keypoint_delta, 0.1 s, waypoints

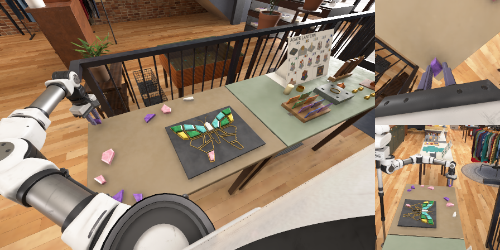R -455 522 473, 0 100 -1, -16 -1 -99, 25. Base. Camera 574, 0 76 65, 100 0 0

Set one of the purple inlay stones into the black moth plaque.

R604489485489499489515500512 B500500500
